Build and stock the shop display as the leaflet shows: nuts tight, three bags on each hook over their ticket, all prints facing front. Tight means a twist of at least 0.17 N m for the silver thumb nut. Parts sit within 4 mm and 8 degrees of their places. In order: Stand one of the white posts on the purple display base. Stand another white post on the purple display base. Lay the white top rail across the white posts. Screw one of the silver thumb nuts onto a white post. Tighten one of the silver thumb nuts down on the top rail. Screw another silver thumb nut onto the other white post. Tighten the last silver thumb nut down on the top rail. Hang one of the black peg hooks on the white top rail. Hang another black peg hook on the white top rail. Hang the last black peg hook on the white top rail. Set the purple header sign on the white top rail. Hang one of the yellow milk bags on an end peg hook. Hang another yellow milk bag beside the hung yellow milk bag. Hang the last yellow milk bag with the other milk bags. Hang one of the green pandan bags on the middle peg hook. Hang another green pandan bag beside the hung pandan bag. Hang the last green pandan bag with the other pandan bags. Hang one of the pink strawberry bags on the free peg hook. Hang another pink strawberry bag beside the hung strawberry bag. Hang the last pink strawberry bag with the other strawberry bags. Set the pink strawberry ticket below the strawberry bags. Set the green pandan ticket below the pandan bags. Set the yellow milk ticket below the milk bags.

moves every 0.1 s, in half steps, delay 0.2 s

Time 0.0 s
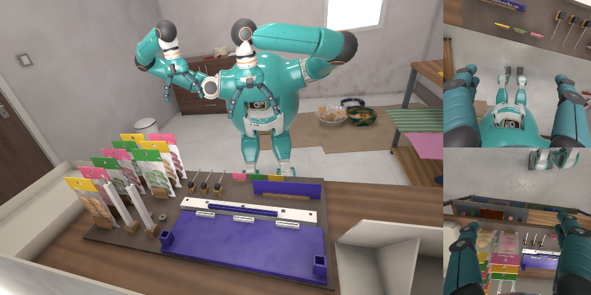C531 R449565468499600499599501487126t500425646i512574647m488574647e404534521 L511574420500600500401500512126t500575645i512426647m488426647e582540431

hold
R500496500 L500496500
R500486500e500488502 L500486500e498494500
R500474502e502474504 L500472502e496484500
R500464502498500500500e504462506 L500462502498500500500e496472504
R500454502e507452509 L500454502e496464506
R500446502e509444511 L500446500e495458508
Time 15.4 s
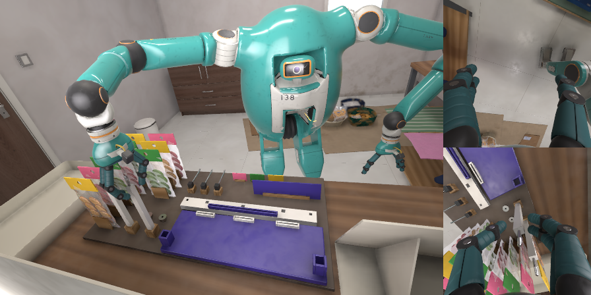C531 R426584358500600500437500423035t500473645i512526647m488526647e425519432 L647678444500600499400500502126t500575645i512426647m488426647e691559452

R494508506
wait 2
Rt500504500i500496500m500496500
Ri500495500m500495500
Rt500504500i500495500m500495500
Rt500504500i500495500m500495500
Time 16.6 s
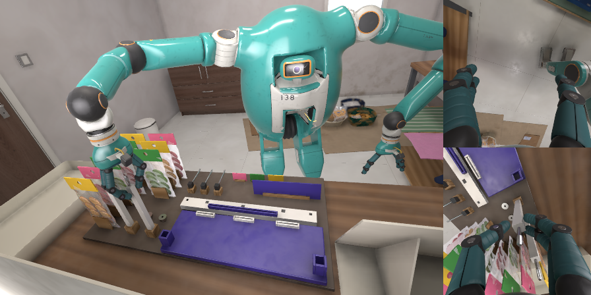C531 R425586359500600500437500423019t500481645i512517647m488517647e424519433 L647678444500600499400500502126t500575645i512426647m488426647e691559452

Rt500504500i500495500m500495500
Rt500504500i500495500m500495500
Rt500499500i500500499m500495500
Ri500500499m500495500
Rm500495500
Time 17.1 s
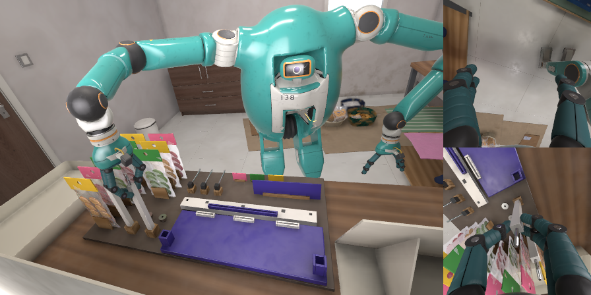C531 R425586359500600500437500423009t500485646i512513647m488510647e424519433 L647678444500600499400500502126t500575645i512426647m488426647e691559452

Rt500510497i500492498m500495498
Rt500518493i500485495m500490495
Rt500524488i500480491m500486491
Rt500521489i500479490m500488493
Ri500477489m500491495
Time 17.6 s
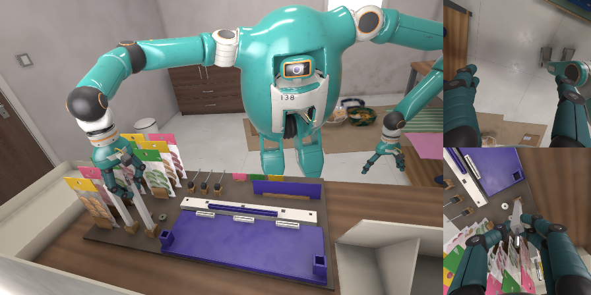C531 R425586359500600500437500423002t500488645i512513647m488502644e424519433 L647678444500600499400500502126t500575645i512426647m488426647e691559452

Rt500515493i500481492m500498499
Rt500513494m500499500
R500496500
R500482500t500514494
R500466500
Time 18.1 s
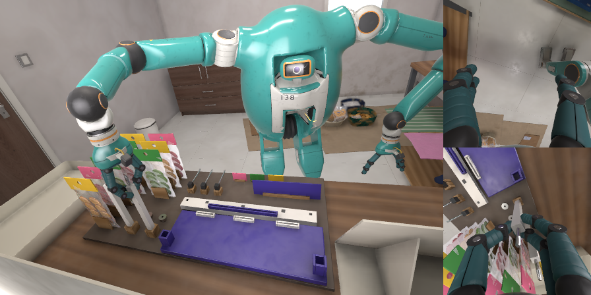C531 R425586359500600500437500423001t500488644i512513647m488500643e424519433 L647678444500600499400500502126t500575645i512426647m488426647e691559452

R500450500
R502442500t500515493i500480492
R510442497t500517491i500479490m500496498
R525450492498502500500t500519490i500476489m500495498
R553470481496502498500t500520489i500475488m500494497e509484489
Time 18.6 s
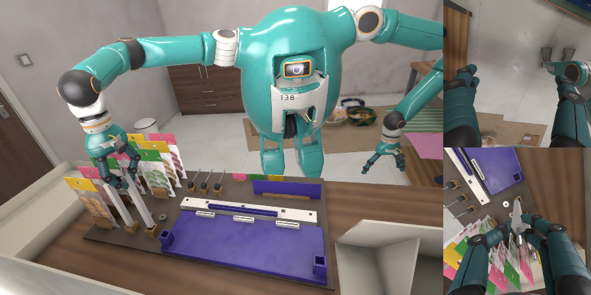C531 R425574359500600500437500423001t500488645i512513647m488501644e425515434 L647678444500600499400500502126t500575645i512426647m488426647e691559452

R582486473494500498500
R598496468494500498500
R604500467492502497500
R604500467492502497500
R604498469492502497500
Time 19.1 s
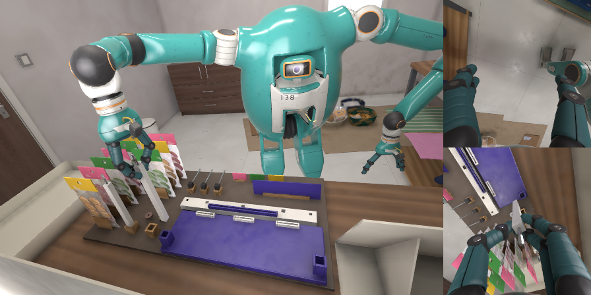C531 R444569353502600496436498423000t500489644i512513647m488500643e428514428 L647678444500600499400500502126t500575645i512426647m488426647e691559452

R604500469492502497500t500519490i500474487m500495498
R604500467492502495500e531500456
R604500467492500495500
R602498467492500497500
R604498469492502497500
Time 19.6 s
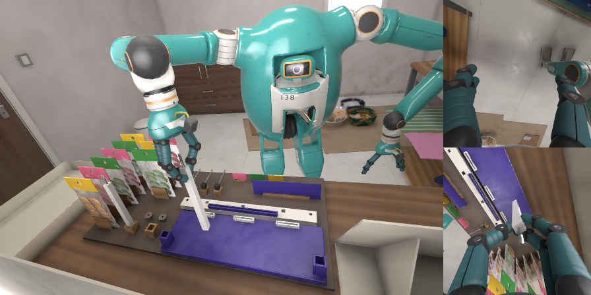C531 R472569345504599488434494425000t500489644i512513647m488500643e436515416 L647678444500600499400500502126t500575645i512426647m488426647e691559452

R604498469492502497500m500496499
R604500467492502497500
R602500467492502497500e559500452
R598500470492500497500e561498456
R592500472492500497500e559500462
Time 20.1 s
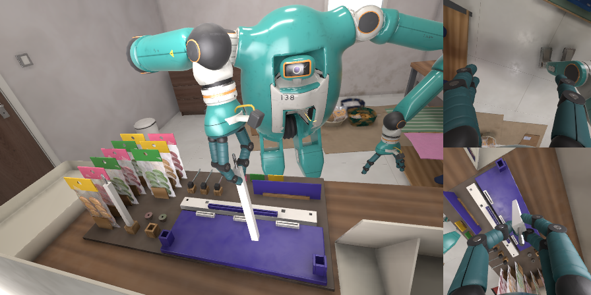C531 R498568337506598482433491426000t500489644i512513647m488500644e447517405 L647678444500600499400500502126t500575645i512426647m488426647e691559452

R576502477494500498500i500473486m500497499
R557506480496500498500
R541510483
R533512486498500500500
R527512490
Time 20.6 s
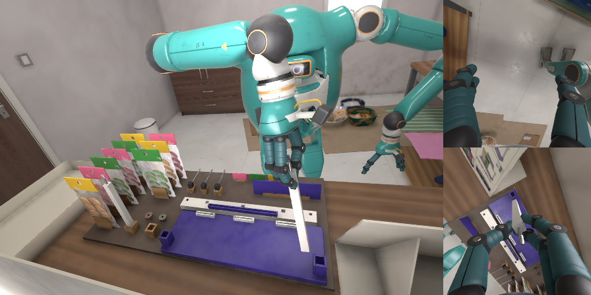C531 R521569330508597477433488427000t500489644i512513647m488500644e464518394 L647678444500600499400500502126t500575645i512426647m488426647e691559452

R521510491
R512506495
hold
hold
hold
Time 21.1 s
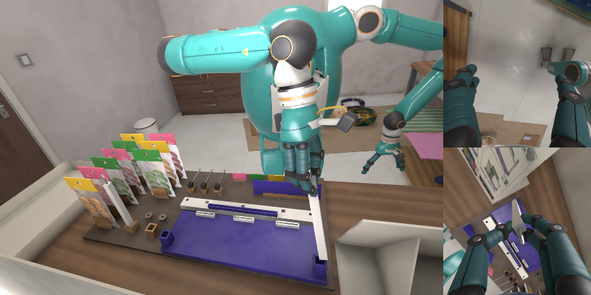C531 R527572327507597477433488427000t500489644i512513647m488500644e468519392 L647678444500600499400500502126t500575645i512426647m488426647e691559452

R498502498
R498506496i500472485m500498499
R498508496
R498508498
R498508498500502502500
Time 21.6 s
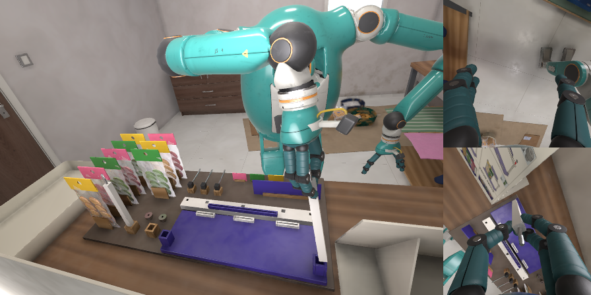C531 R527573327507597477432488427000t500489644i512513647m488500644e468519392 L647678444500600499400500502126t500575645i512426647m488426647e691559452

R498506498
R498504500
R496502502
R496502504
R498502506
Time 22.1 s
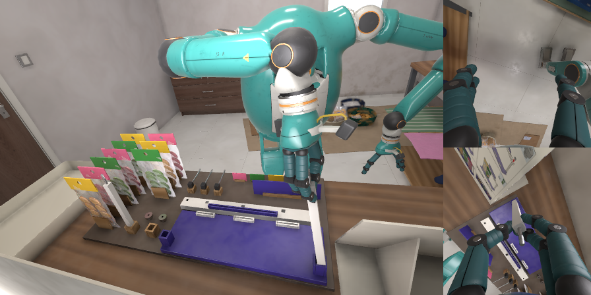C531 R526574326506597477432487428000t500489644i512513647m488500644e469520392 L647678444500600499400500502126t500575645i512426647m488426647e691559452

R500502502502500500500t500519491i500472484m500499500
R502502498504500500500
R504502494506500502500
R505504490506500504500
R505506488506500504500
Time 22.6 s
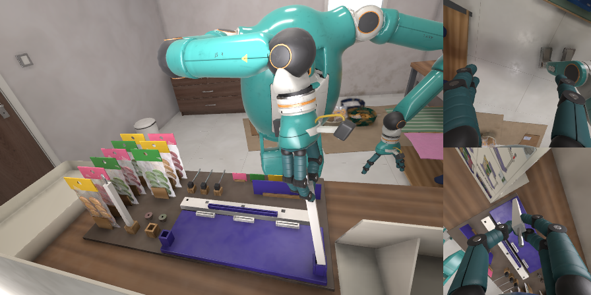C531 R526574327506598479432488428001t500489644i512513647m488500644e470520391 L647678444500600499400500502126t500575645i512426647m488426647e691559452

R500500500500500500500
R496502506
hold
R500502500
hold
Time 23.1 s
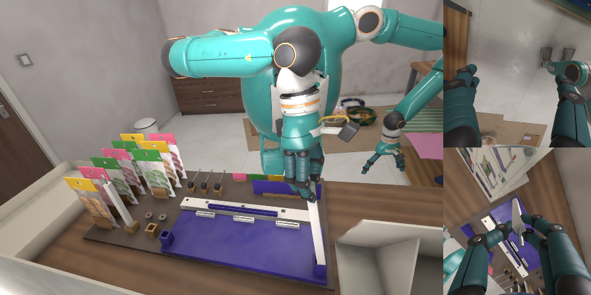C531 R526574326505598480432488428001t500489644i512513647m488501644e470520391 L647678445500600499400500502126t500575645i512426647m488426647e691560452

hold
R500500500502500500500
R500496500
R500494498498498500500i500471483m500499500
R502496498496498498500
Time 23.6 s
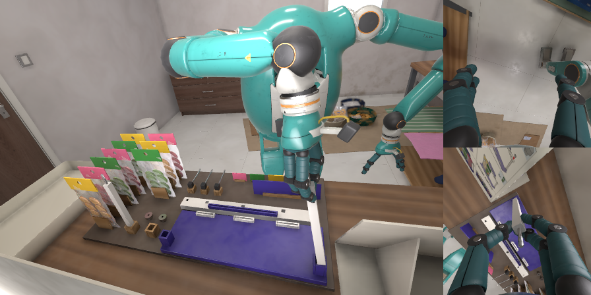C531 R526574326505598481432489427001t500489644i512513647m488501644e471520391 L647678444500600499400500502126t500575645i512426647m488426647e691560452

hold
hold
hold
hold
R498502502502502500500
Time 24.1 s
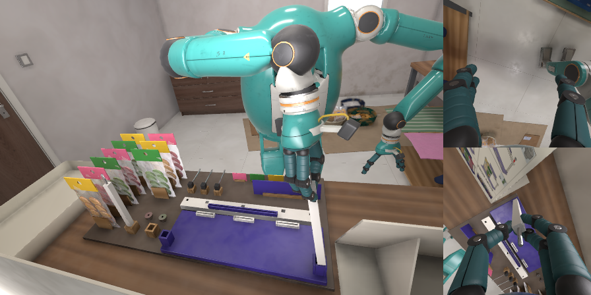C531 R526573326506598479433489427001t500489645i512513647m488501644e470520391 L647678444500600499400500502126t500575645i512426647m488426647e691559452

hold
R498502504m500500501
R498502506
hold
R500500502502500500500
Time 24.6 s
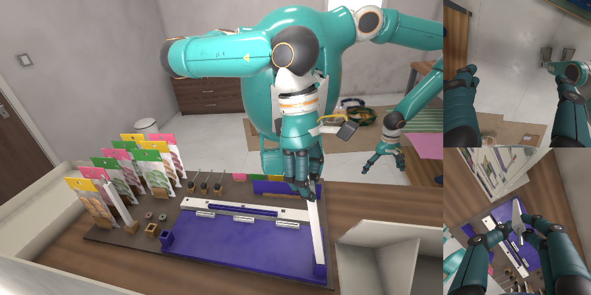C531 R526574327506598480432489428001t500489645i512513647m488501645e469520391 L647678444500600499400500502126t500575645i512426647m488426647e691559452

R500500498504500500500
R504500494504500502500
R505502490506500502500
R505502490506500502500
R505502490506500502500
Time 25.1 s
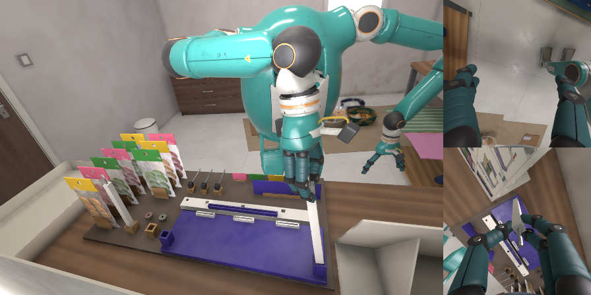C531 R526574326505598483432491427001t500489645i512513647m488501645e472521390 L647678444500600499400500502126t500575645i512426647m488426647e691559452

R507502490506500504500
R507504490506500504500
R505502488504500502500
R505502488504500502500
R505502490506500504500
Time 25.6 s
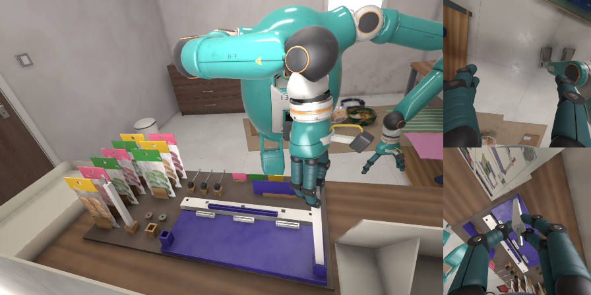C531 R528575323502599488432493427001t500489645i512513647m488501645e480521388 L647678444500600499400500502126t500575645i512426647m488426647e691559452

R505504490506500504500
R505504490504500502500
R505506492504500502500
R504508494504500502500
R502508494502500502500
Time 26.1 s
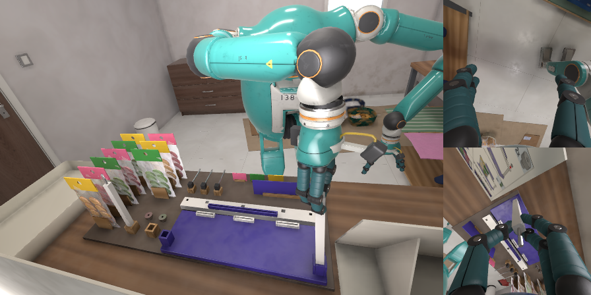C531 R529576321500600493432495426001t500489645i512513647m488501645e488522387 L647678444500600499400500502126t500575645i512426647m488426647e691559452

R500510496502500502500
R502510496
R502510498
R500510498502500502500
R500510496
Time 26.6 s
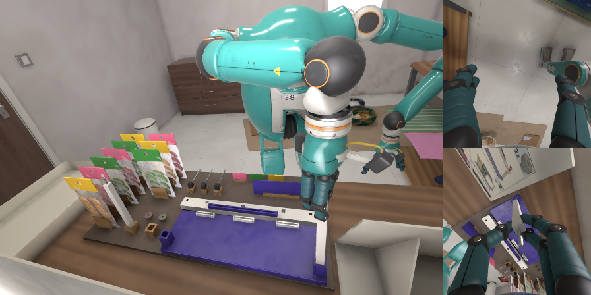C531 R530579320498600495433495426001t500489645i512513647m488501645e492523386 L647678444500600499400500502126t500575645i512426647m488426647e691559452

R502510496
R502510496502500500500
R500510498
R502506498
hold
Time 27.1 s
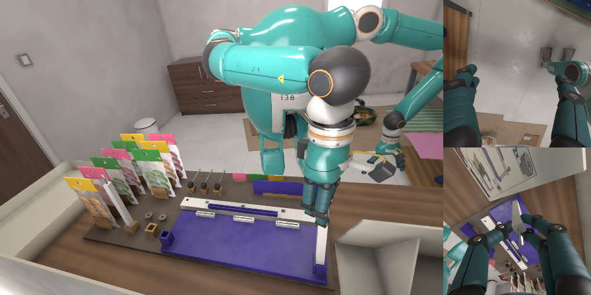C531 R530582319497600497433496426001t500489645i512513647m488501645e495525386 L647678444500600499400500502126t500575645i512426647m488426647e691559452

hold
hold
Rt500509496i500484493
Rt500499500i500499500
Rt500498500i500501500m500502500
Rt500497500i500502500m500503500
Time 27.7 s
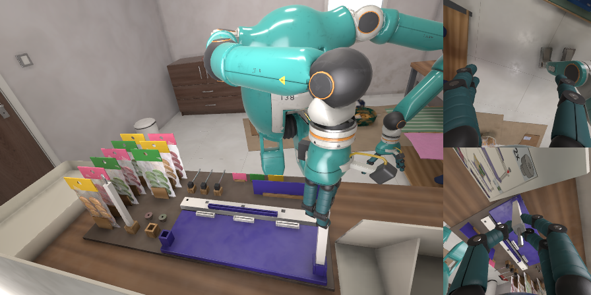C531 R530582319497600497433496426001t500489645i512513647m488501645e496525386 L647678444500600499400500502126t500575645i512426647m488426647e691559452

Rt500497500i500503499m500505500
Rt500492500i500507499m500514500
Rt500485500i500514499m500522501
Rt500489500i500510500
Ri500505500m500513501
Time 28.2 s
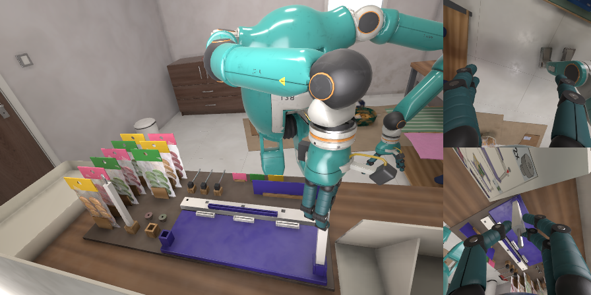C531 R530582319497600497433496426020t500479645i512521646m488513645e496525386 L647678444500600499400500502126t500575645i512426647m488426647e691559452

hold
hold
hold
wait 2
R489488509
R477474517
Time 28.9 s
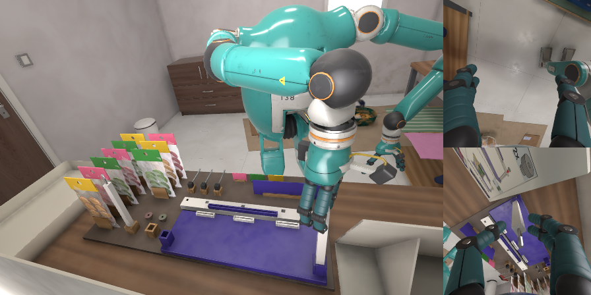C531 R530582319497600497433496426036t500473645i512526646m488525646e496525386 L647678444500600499400500502126t500575645i512426647m488426647e691559452

R460460525
R446454532
R426466535502500500500e410474522
R408486532e408484528
R398500529502498498500e410494534
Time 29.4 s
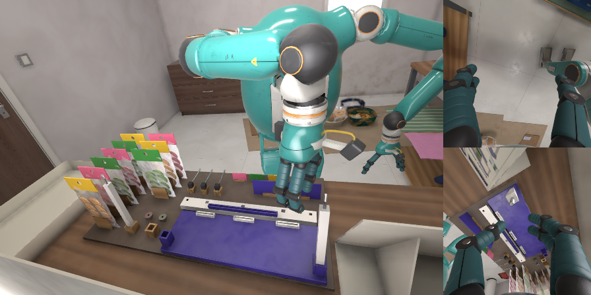C531 R520573325497600497433495426036t500473645i512526646m488525646e482521388 L647678444500600499400500502126t500575645i512426647m488426647e691559452

R396502529e413498536
R394502527502498498500e421500539
R394506529504498500500e427502541
R396500527502498500500e433498546
R396504529e439498546
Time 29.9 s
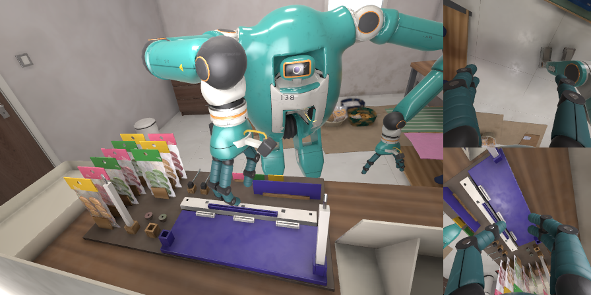C531 R489573333498600498434497425036t500473645i512526646m488525646e454519400 L647678444500600499400500502126t500575645i512426647m488426647e691559452

R394502529502498498500e443500548
R394504527e451498547
R394506527502498500500
R396502527
R396504529502498500500
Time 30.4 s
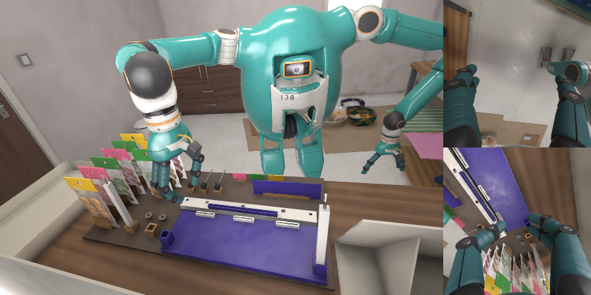C531 R463574340499600499435498424036t500473645i512526646m488525646e441519410 L647678444500600499400500502126t500575645i512426647m488426647e691559452

R394502529
R396504531500498500500
R397508535500498500500
R401512542e475492538
R407514546502500500500
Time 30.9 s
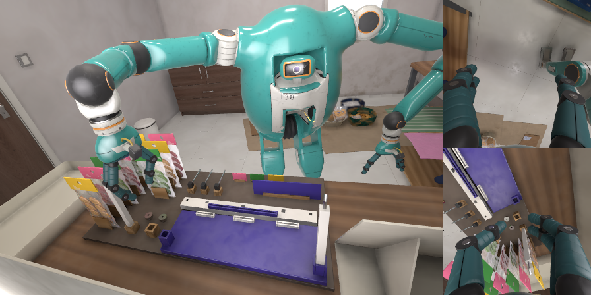C531 R432575349499600499437499423036t500473645i512526646m488525646e430519423 L647678444500600499400500502126t500575645i512426647m488426647e691559452

R421516545
R439518542
R458512531
R475508520
R487504509
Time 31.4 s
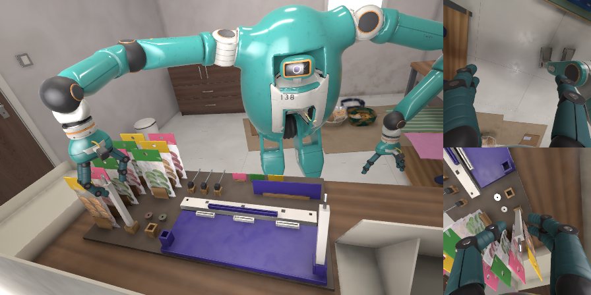C531 R413579359499600500437500423036t500473645i512526646m488525646e424518433 L647678444500600499400500502126t500575645i512426647m488426647e691559452

hold
hold
hold
R494508506
R489516511500498500500
R485520515
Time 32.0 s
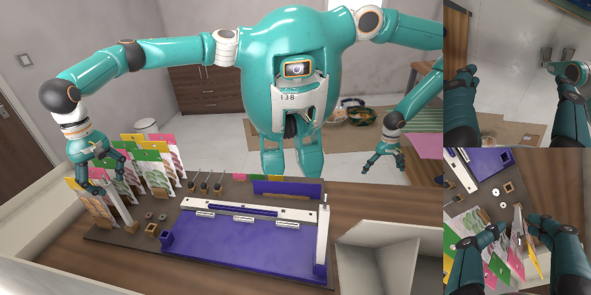C531 R411580361499600500437500423036t500473645i512526646m488525646e424518434 L647678444500600499400500502126t500575645i512426647m488426647e691559452

R483520515
R485520515
R489514511
R494508506
hold
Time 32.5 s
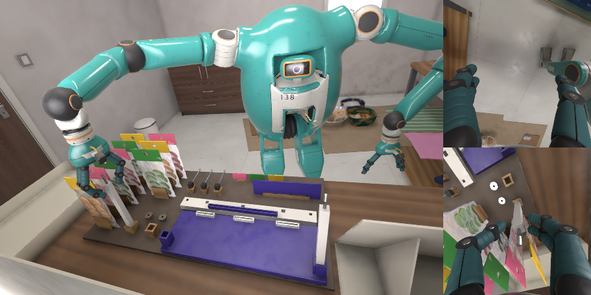C531 R407585364499600500437500422036t500473645i512526646m488525646e423519437 L647678444500600499400500502126t500575645i512426647m488426647e691559452

hold
Rt500503500i500497500m500496500
Ri500496500m500495500
Rt500504500
Rt500503500i500496500m500495500
Rt500503500i500496500m500495500
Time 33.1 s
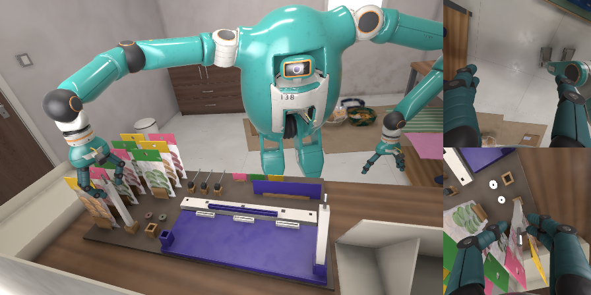C531 R407586364499600500437500422030t500475645i512523646m488522646e422519437 L647678444500600499400500502126t500575645i512426647m488426647e691559452

Rt500503500i500496500
Rt500503500i500496500m500495500
Rt500503500i500496500m500495500
Rt500503500i500496500
Rt500503500i500496500m500495500
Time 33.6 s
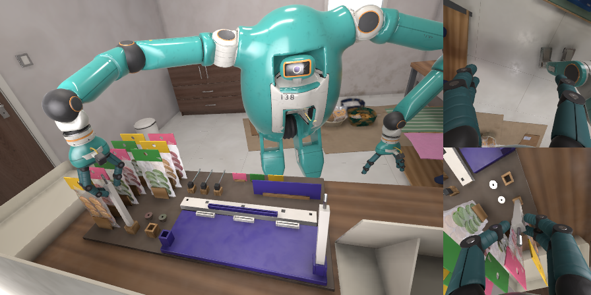C531 R407586364499600500437500422019t500480645i512518646m488515646e422519437 L647678444500600499400500502126t500575645i512426647m488426647e691559452

Rt500503500i500496500m500495500
Rt500503500i500496500m500495500
Rt500503501i500496500m500495500
Rt500503501i500496500m500495500
Rt500499500i500499500m500499500
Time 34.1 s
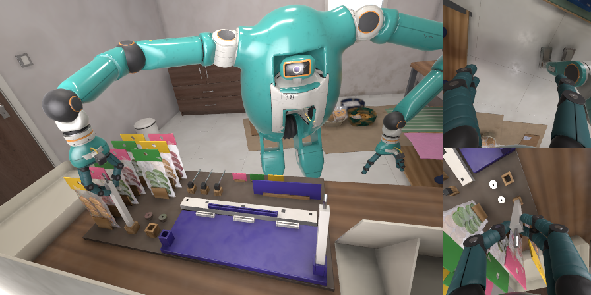C531 R407586364499600500437500422010t500484645i512513647m488509647e422519437 L647678444500600499400500502126t500575645i512426647m488426647e691559452

Rt500508496i500493497m500495497
Rt500516492i500487494m500489494
Rt500522489i500483492m500485492
Rm500489494
Ri500480491m500492496
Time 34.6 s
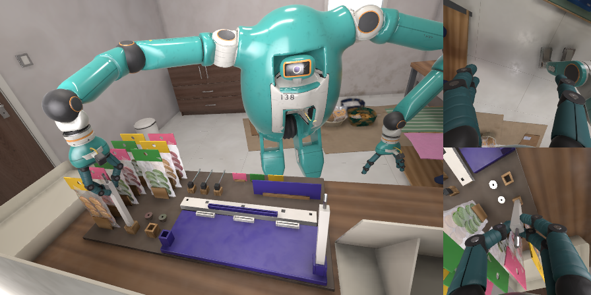C531 R407586364499600500437500422001t500487644i512512646m488500643e422519437 L647678444500600499400500502126t500575645i512426647m488426647e691559452

Rt500514494i500484493m500498499
Rt500512494m500499500
Ri500484494
R500496500
R500484500500500498500
R500468500
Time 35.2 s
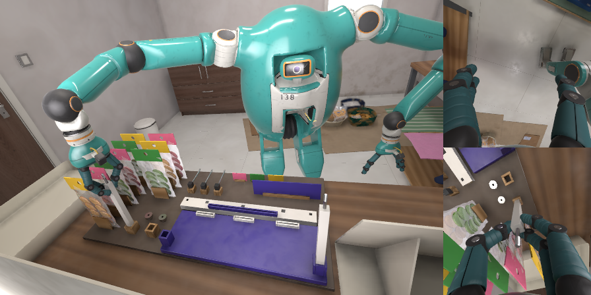C531 R407586364499600500437499422001t500487644i512513647m488500643e422519437 L647678444500600499400500502126t500575645i512426647m488426647e691559452

R500454500
R502446500t500514494i500483493m500497499
R506444498498500500500t500516492i500481491m500496498
R516448495496502500500t500518491i500479490m500494497
R543466487488504495500t500519491i500478490m500493497
